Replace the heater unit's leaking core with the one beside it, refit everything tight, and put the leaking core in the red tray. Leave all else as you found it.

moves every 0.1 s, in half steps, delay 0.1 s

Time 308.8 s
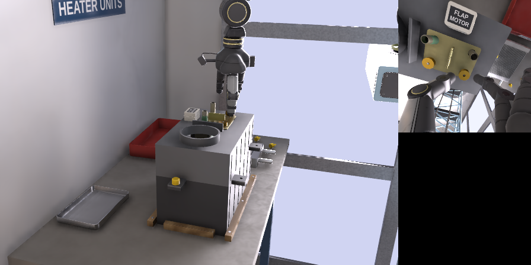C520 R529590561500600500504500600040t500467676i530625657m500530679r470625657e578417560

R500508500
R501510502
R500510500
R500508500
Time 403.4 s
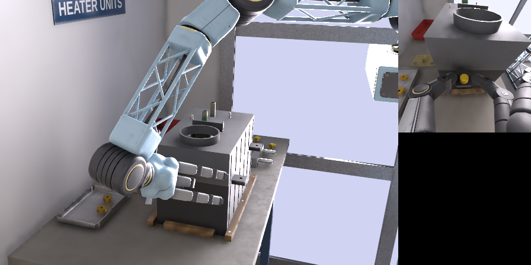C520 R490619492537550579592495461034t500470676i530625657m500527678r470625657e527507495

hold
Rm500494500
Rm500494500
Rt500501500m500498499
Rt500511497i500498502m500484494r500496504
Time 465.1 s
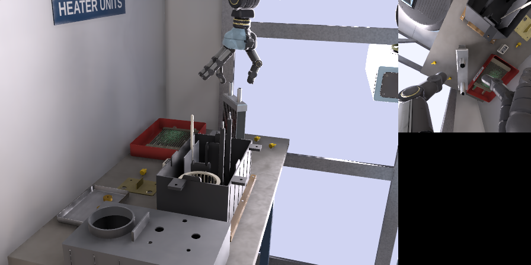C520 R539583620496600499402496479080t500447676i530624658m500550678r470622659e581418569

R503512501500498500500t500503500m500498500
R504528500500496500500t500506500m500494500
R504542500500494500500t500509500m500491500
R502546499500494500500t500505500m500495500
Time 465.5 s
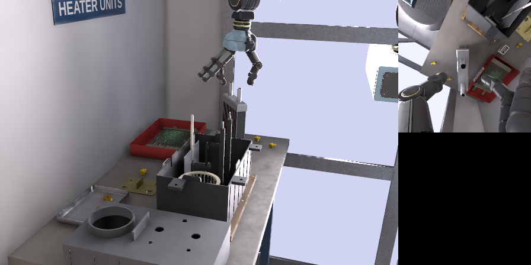C520 R539585620496600499403496478076t500449676i530624658m500548678r470625657e581419571

R502548499500494500500t500505500m500495500
R503550501500496500500t500502500m500496500
R501550502t500512498i500498502m500482496r500497503
R500546500t500502500i500501499m500498500r500499500
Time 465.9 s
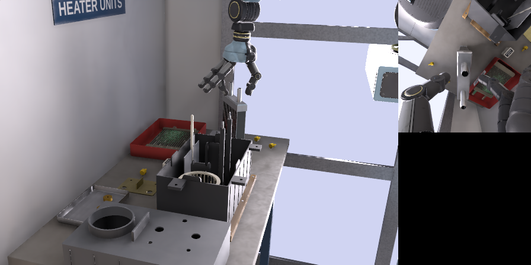C520 R540595620496600499403496474063t500456676i530624658m500541678r470625657e577424577

R500540500t500501500r500500499
R499532498r500502498
R502518499
R500506500
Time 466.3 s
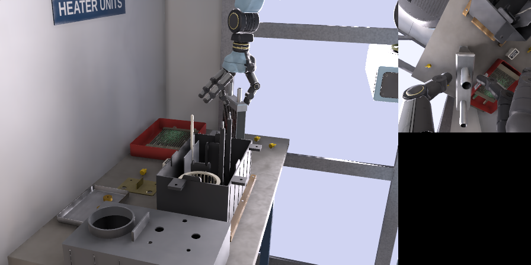C520 R540603620496600499404496474056t500459675i530623658m500538678r470624657e573430582

hold
hold
Rt500501501m500498500
Rt500504501m500495500
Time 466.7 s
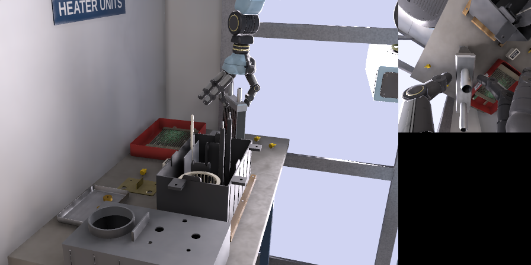C520 R540604620496600499404496474057t500459675i530623658m500539678r470625656e573430582

Rt500505500m500495500
Rt500505500m500495500
Rt500506500m500495500
Rt500505500m500495500
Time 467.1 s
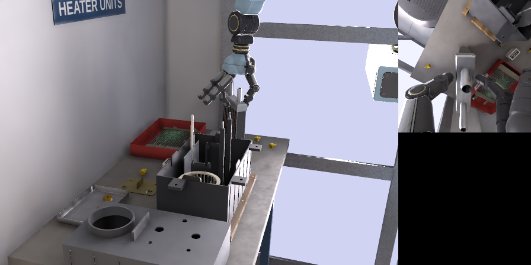C520 R540604620496600499404496474048t500463676i530623658m500534678r470625656e573430582

Rt500505500m500495500
Rt500505500m500495500
Rt500505500m500495500
Rt500501500m500499500
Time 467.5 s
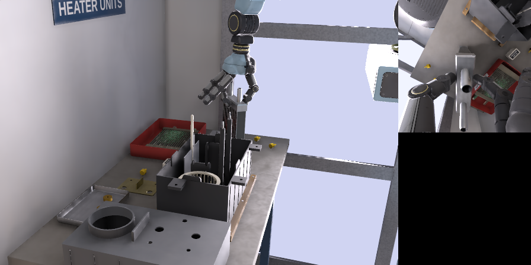C520 R540604620496600499404496474036t500469676i530623658m500528678r470625656e573430582

Rt500512496i500499500m500481493r500496503
Rt500525490i500496503m500463483r500493506
R500498500t500535484i500493506m500451472r500493506
R500484500i500494505m500452473r500492506
R502466499503498501500i500495504m500451473r500492506
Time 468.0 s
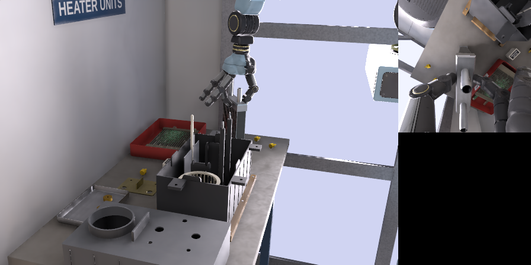C520 R540604620496600499404496474031t500471675i530616665m500526677r470619661e573430582

R501438497505498502500i500495503r500492506
R501416497508500503500i500496503r500492505e528444435
R499396498509500501500i500497502r500492505e534438424
R499392496507502502500i500495503r500492505e541438425
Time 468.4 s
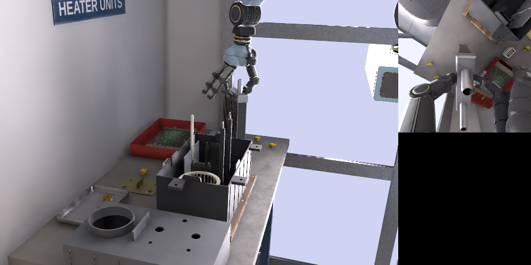C520 R540594620495600502404495473031t500472675i530610669m500526677r470610668e577423575

R497388493i500498501r500492505e549442429
R494386485502504499500i500498501r500492504e554446429
R489384472501506497500i500497502r500495502e555450427
R485388461502510499500i500496502r500497501
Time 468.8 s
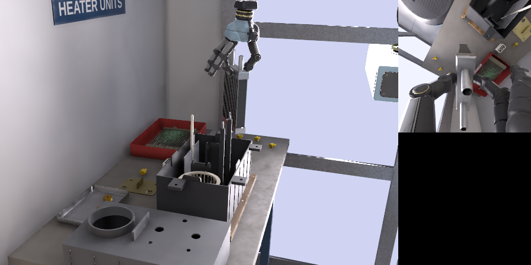C520 R539573618494600505403495475031t500472675i530606671m500526677r470600674e587411561

R479398448500512500500r500497501
R474406435500514500500
R467418423500518500500i500497501
R463430411502522499500
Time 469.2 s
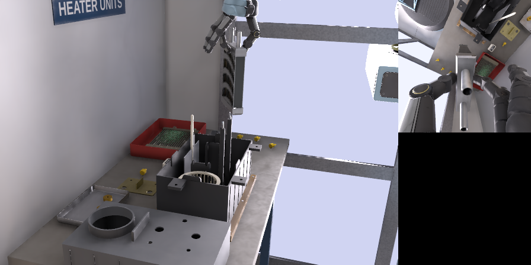C520 R535552609494600505402495482031t500472675i530602673m500526677r470595676e599402547

R462446403502522499500i500496502
R458456400500522500500i500496502
R457466397500524500500
R456472395500526500500
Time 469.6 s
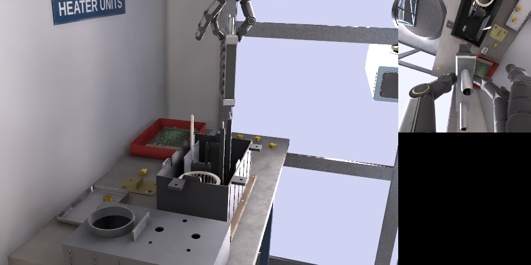C520 R528541590495600507400495497031t500472675i530598675m500526677r470595676e606398537

R458476394500524500500
R458478394498524501500
R458480394500524500500
R459488396500524500500e486506458
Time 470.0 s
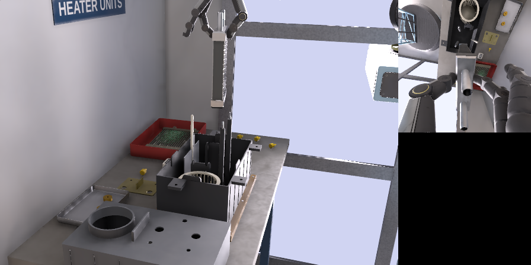C520 R519536569497600507401496515031t500472675i530596676m500526677r470595676e607398529

R465512411500520500500e474510461
R473538433500516500500
R487562467
R493570488
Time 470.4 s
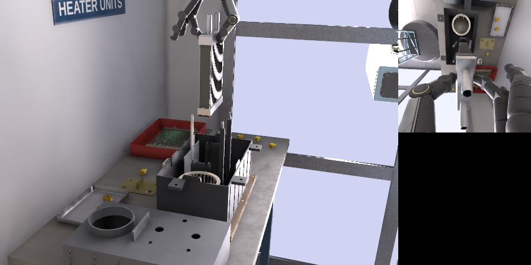C520 R512538551499600508404496529031t500472675i530596676m500526677r470595676e602400522

R500574500
R501570502499500503500
R503556501
R503538501
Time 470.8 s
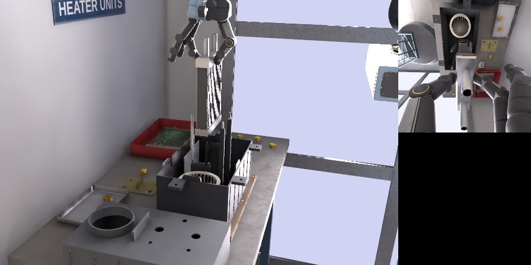C520 R511553549498600507405496531031t500472675i530596676m500526677r470595676e592404520

R503518501
hold
hold
hold
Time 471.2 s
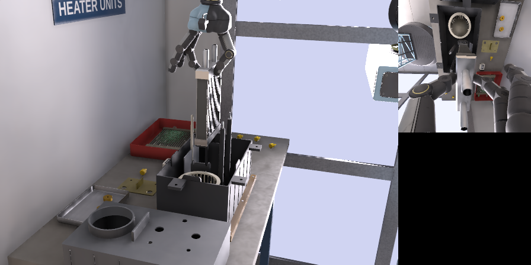C520 R511559549498600507405496531031t500472675i530596676m500526677r470595676e588406521

R500496500502500499500
R500498500
R500504500
R500512500
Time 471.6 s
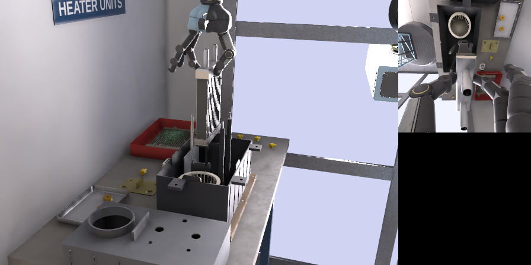C520 R511559549498600507405496531031t500472675i530596676m500526677r470595676e588406520

R500520500
R499524498
R500524500
R502524499
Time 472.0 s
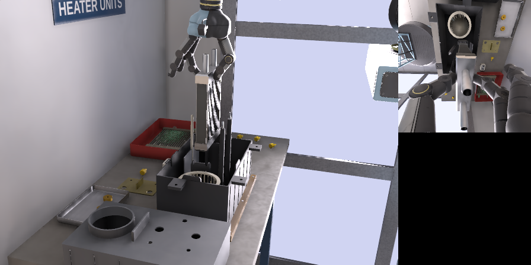C520 R511563549498600507405496531031t500472675i530596676m500526677r470595676e585408520

R502524499
R500526500
R500522500
R501518502
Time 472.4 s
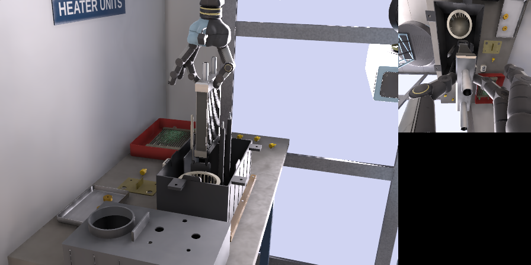C520 R511569549498600507405496531031t500472675i530596676m500526677r470595676e581410520

R502508499
hold
hold
hold
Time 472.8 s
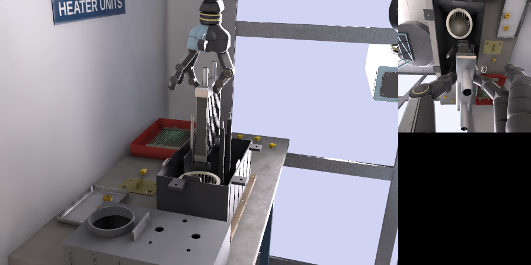C520 R511572549498600507405496531031t500472675i530596676m500526677r470595676e579411520

hold
R501512502
R500530500
R500554500
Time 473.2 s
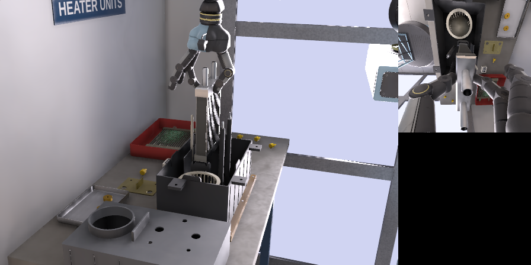C520 R511573549498600507405496531031t500472675i530596676m500526677r470595676e579412520

R498568501
R501576502
R500576500500498500500
R501572502
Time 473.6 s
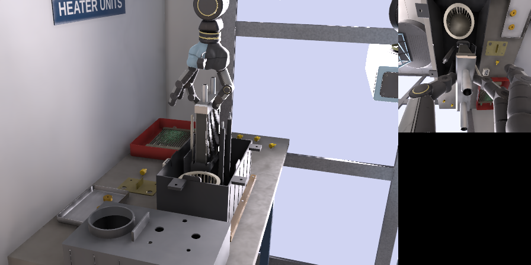C520 R511586549498600508405496531031t500472675i530596676m500526677r470595676e569419521

R502566499
R502550499
R502532499
R500520500
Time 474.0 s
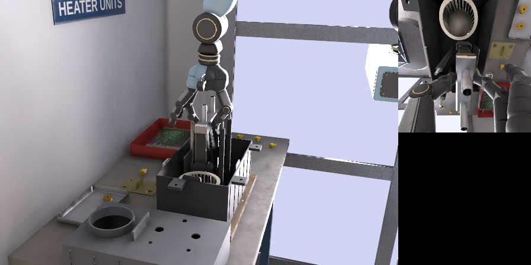C520 R511600549499600507405496530031t500472675i530596676m500526677r470595676e559427523

R500514500
hold
R500498500
hold
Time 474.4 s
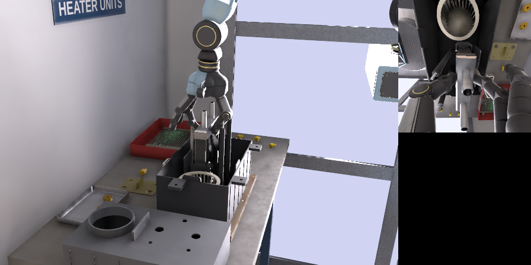C520 R511603549498600507405496530031t500472675i530596676m500526677r470595676e557429524

hold
R500502500t500517494i500499500m500473489
Rt500499500i500499500m500499500
Ri500501500m500500501
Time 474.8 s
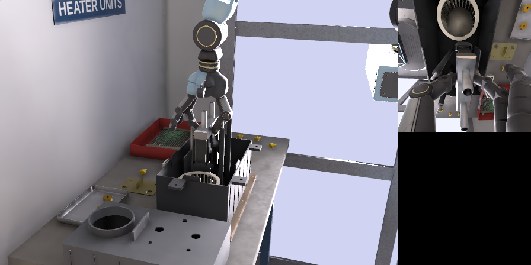C520 R511603549498600507405496530031t500472675i530596676m500526677r470595676e557429524

Ri500501500m500501500
Rt500500499
Rt500499500m500500499
Rt500495500i500502499m500504499r500502499
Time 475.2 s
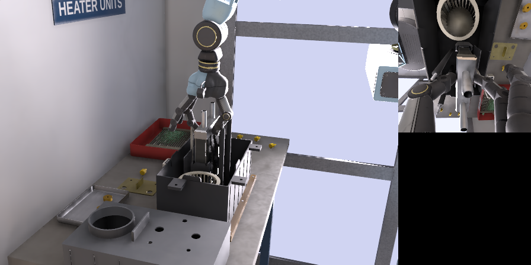C520 R511604549498600508405496530036t500469675i530596676m500529678r470595676e556430524

Rt500490501i500515492m500509500r500515492
Rt500490500i500520487r500517491
Rt500494501i500519487r500516490
Rt500499500i500514489m500502500r500515490
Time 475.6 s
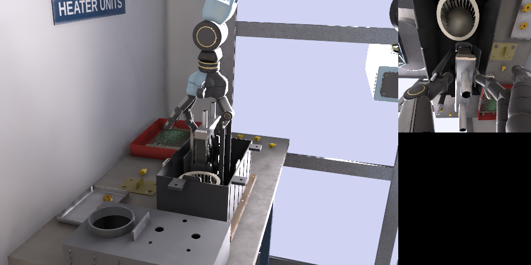C520 R511604549498600508405496530052t500461675i530611667m500536678r470609669e556430524

Ri500510492r500512491
R502494499t500501500r500509493
R502484499
R501468502r500504496
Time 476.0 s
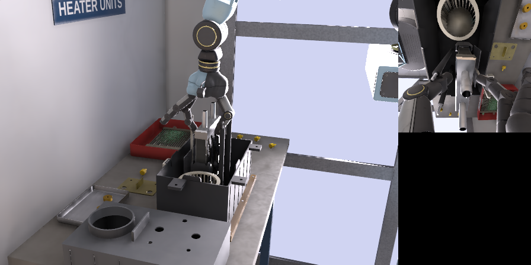C520 R511603549498600508405496530053t500461676i530623658m500537678r470622660e557430524

R501454502i500501499r500502498
R500444500e538464487
R499438498r500503497e544464485
R500444500e539468489
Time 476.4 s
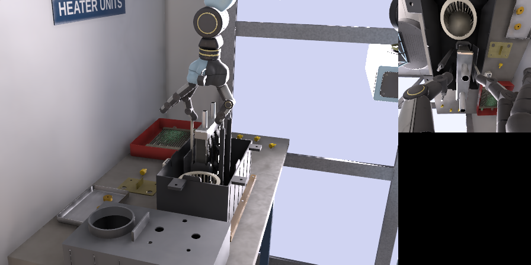C520 R511594549498600507405496530053t500461676i530624657m500537678r470622659e562424523

R501460502e528478493
R501476502e516486496
Re506496498
hold
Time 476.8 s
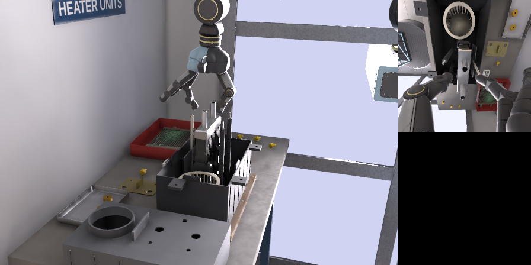C520 R511586549498600507405496530053t500461676i530624657m500537678r470622659e569419521

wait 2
Rt500497501i500499501m500502501r500502498
Rt500484505i500491508m500515504r500494505
Rt500465505i500479515m500528504r500486510
Rt500453500i500472518m500543500r500479514
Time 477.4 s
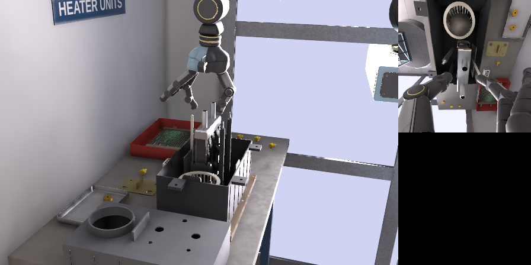C520 R511586549498600508405496530061t500457677i530623659m500542679r470620661e569419521

Rt500465497i500476513m500539496r500477512
Rt500480496i500485507
Rt500489496
hold
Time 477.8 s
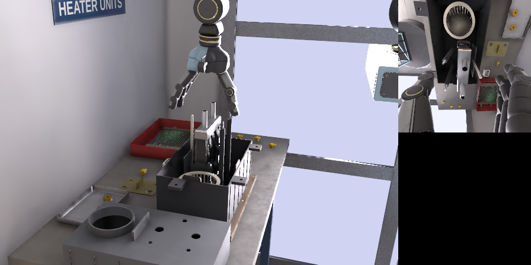C520 R511586549498600508405496530150t500414678i530593677m500587679r470592679e569419521

Rt500495498m500501500
R499496496t500500499i500496500m500496500r500496500
R494492490t500505499i500492500m500492500r500493500
R489492478t500509500i500490500m500490500r500490500
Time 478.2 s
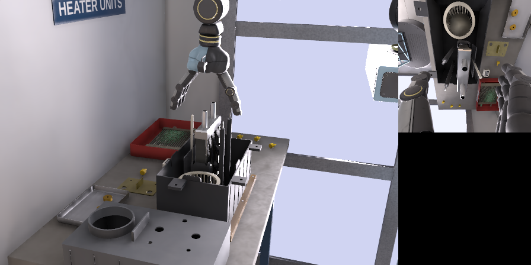C520 R511586549498600508405496530152t500409676i530590678m500589678r470590678e569419521

R485496467498502501500t500510500i500490500m500490500r500490500
R480502454t500510500i500490500m500490500r500490500
R473510444t500508500i500490500m500490500r500490500
R468516435497500499500t500507500i500490500m500489500r500490500
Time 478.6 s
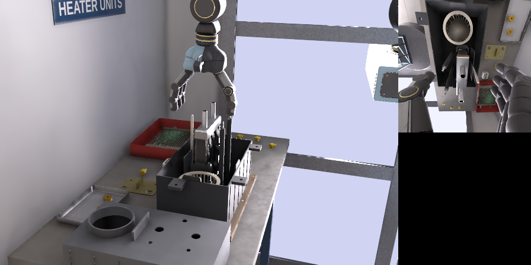C520 R508585543498600507405496531132t500420676i530576678m500576678r470576679e569419518

R466522432t500506500i500489500m500489500r500489500
R465526432t500507499i500489500m500489500r500489500
R466528432t500507499i500489500m500489500r500489500
R466528430498500501500t500508499i500489500m500489500r500489500
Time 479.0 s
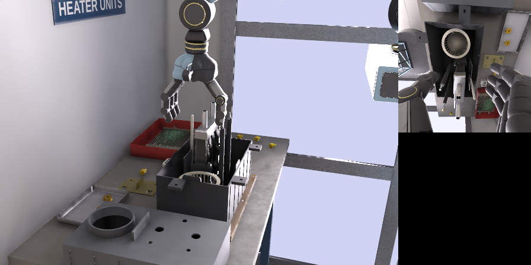C520 R501589530499600506405497531111t500428677i530563678m500562678r470563678e564424510

R466528432t500509500i500488500m500489500r500489500
R467526433498502501500t500510500i500490500m500495500r500490500
R468528431498502501500t500510500i500495500m500495500r500495500
R468528431496502501500t500510500i500497500m500496500r500496500
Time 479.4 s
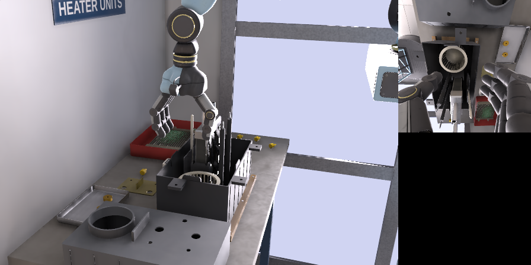C520 R494595516499600505405498532089t500438676i530550678m500550678r470550678e560430502

R466528432t500510500
R465526434498502501500t500502500i500496500m500497500r500496500
R466526432497502499500t500513499i500491499m500491499r500491499e483540457
R468528431t500502500i500499500m500500499r500500499
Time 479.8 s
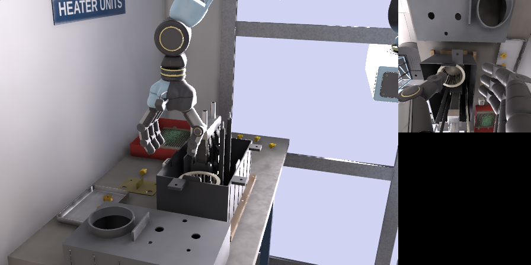C520 R487601502499600504406498533076t500448676i530547678m500547678r470546678e556438495

R466528432498502501500t500505500i500501500m500499500r500501500
R467528433498502501500t500499500i500505500m500504500r500505500
R466528432496502501500i500503500
R466528432496502501500m500502500
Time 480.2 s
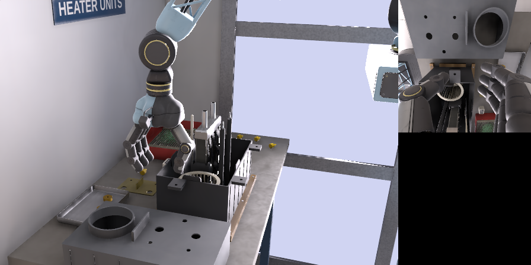C520 R481606488500600503406499534069t500452676i530545678m500544678r470545678e552446486

R467530433
R468532435498502501500
R469534439498504501500
R475534448
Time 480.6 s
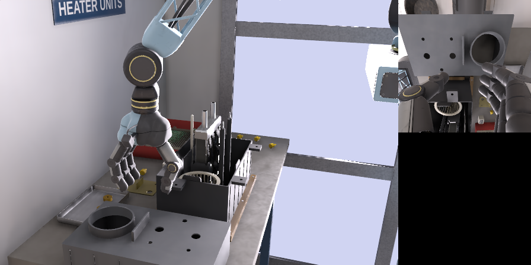C520 R474613474500600501407500536071t500452676i530546678m500546678r470547678e549456480

R480532456
R485528467
R488522481
R494518491498502501500
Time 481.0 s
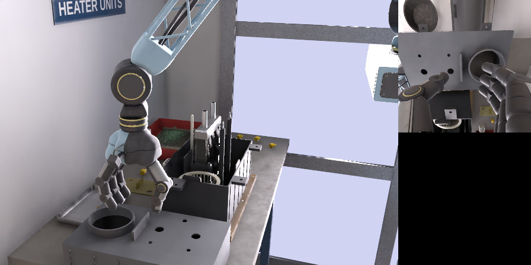C520 R469619465501600501407500537071t500452676i530546678m500546678r470547678e547465475

hold
hold
hold
hold
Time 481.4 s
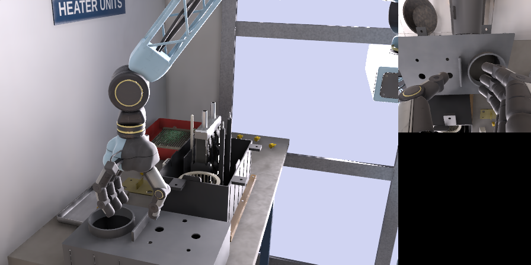C520 R468621464500600500407500538071t500452676i530546678m500546678r470547678e546467475

R500510500
R502522499
R502538499498498501500
R501546497
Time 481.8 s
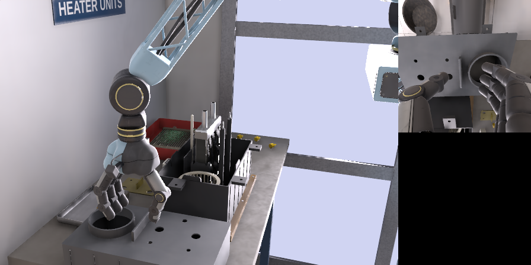C520 R469624464500600500407500538071t500452676i530546678m500546678r470547678e545468474

R500542500
R500532500
R500516500
hold
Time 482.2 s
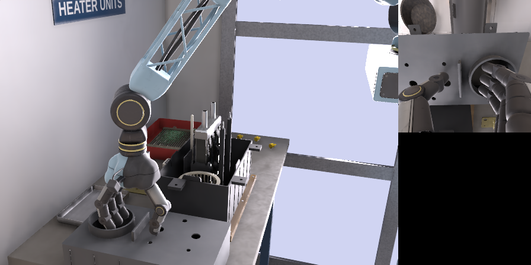C520 R468632464500600500407500537071t500452676i530546678m500546678r470547678e542474475

hold
Rt500502500i500498500m500498500r500498500
Rt500505500i500495500m500495500r500495500
hold
Rt500505500i500495500m500495500r500495500
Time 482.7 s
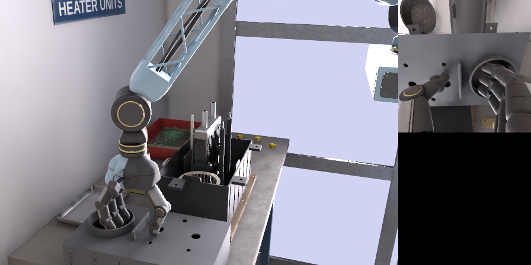C520 R469632464500600499407500537066t500454676i530544678m500543678r470544678e542474475

Rt500505500i500495500m500495500r500495500
Rt500505500i500495500m500495500r500495500
Rt500505500i500495500m500495500r500495500
Rt500505500i500495500m500495500r500495500
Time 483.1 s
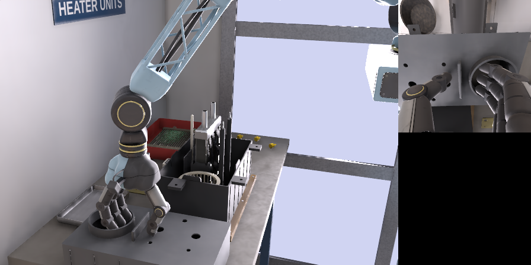C520 R469632464500600499407500537055t500459676i530539678m500538678r470538678e542474475

Rt500505500i500501500m500495500r500495500
Rt500505500m500495500r500495500
Rt500505500i500502500m500495500r500501500
Rt500505500m500496500r500501500
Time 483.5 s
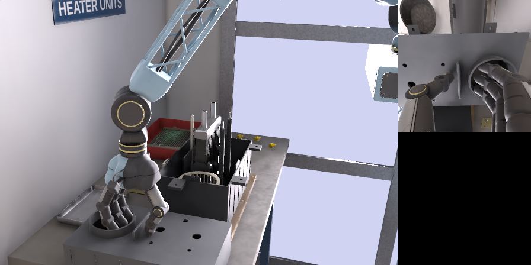C520 R468632464500600499407500537044t500465676i530538678m500532678r470534678e542474475

Rt500505500m500496500
Rt500505500m500496500
Rt500505500m500496500
Rt500505500m500496500
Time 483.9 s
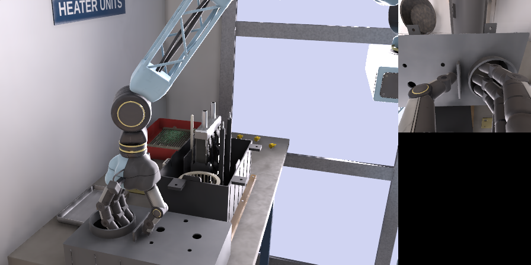C520 R469632464500600499407500537034t500470676i530539678m500527678r470535678e542474475

Rt500505500m500496500
Rt500502500m500496500
Rt500499500m500496500
Rt500499500m500496500
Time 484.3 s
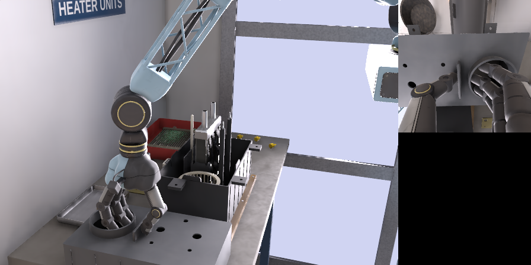C520 R469632464500600499407500537026t500472676i530539678m500522678r470536678e542474475

Rt500508497i500497499m500498499r500497499
Rt500521492i500489498m500492497r500490498
Rt500532485i500483496m500486494r500483496
Rt500533484i500482496m500483493r500482495
R500496500m500482493r500482495
R500482500
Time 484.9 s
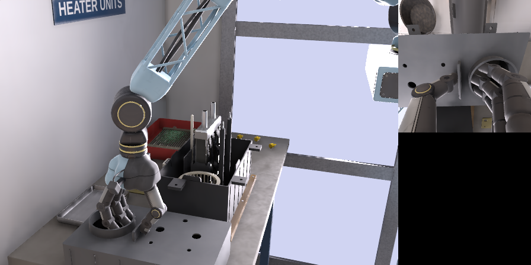C520 R469633464500600500407500537022t500476675i530535677m500521677r470533677e542474475

R500466500
R500440500
R500418500
R500398500
